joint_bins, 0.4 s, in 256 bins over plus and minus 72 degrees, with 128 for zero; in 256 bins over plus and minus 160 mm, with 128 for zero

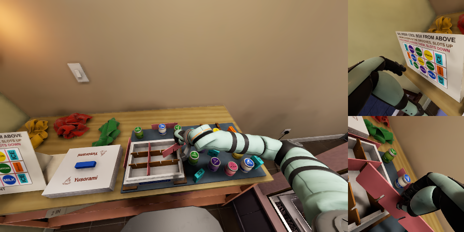R joints 48 45 -57 128 56 -91 80, 408 -66 169, 11 1 -99, 86 49 10, 0, tips 14 35 104, 18 44 105, 5 44 105. L joints 74 126 -79 122 98 -92 122, 303 574 325, 0 0 -100, -26 -97 0, 81, tips 13 10 103, 18 -89 104, 3 -90 105. Torso joints 330. Base. Camera 100 -8 645, 72 -8 -69, -10 -99 1

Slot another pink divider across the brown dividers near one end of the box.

144 110 120 106 142 157 78 0 128 128 128 128 128 128 128 128 128 128 128 128 128 128 128 128 255 128 128 128 128 128 128 128 128 128 128 128 128 128
